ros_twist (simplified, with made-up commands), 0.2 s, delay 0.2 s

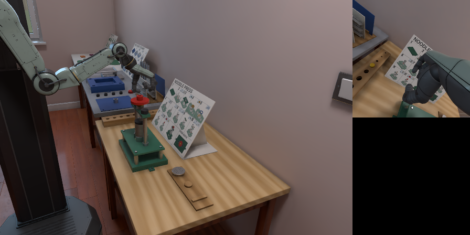R 92 584 984, 0 2 -100, 13 99 2, 26, tips 22 24 129, 22 86 130, 8 52 89, -13 49 79. Base. Camera 1246 85 1397, -78 47 -40, 51 86 3

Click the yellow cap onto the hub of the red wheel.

twist: {linear: {x: -0.189, y: 0.099, z: -0.100}, angular: {x: 0.00, y: 0.00, z: 0.00}}
gripper: {position: 0.021}
thumb: {thumb_x: 0.000, thumb_y: 0.005, thumb_z: 0.000}
index: {index_x: 0.000, index_y: 0.000, index_z: 0.000}
middle: {middle_x: 0.000, middle_y: 0.000, middle_z: 0.000}
ring: {ring_x: 0.000, ring_y: 0.000, ring_z: 0.000}
cmd_vel: {linear: {x: 0.000, y: 0.000}, angular: {z: 0.00}}
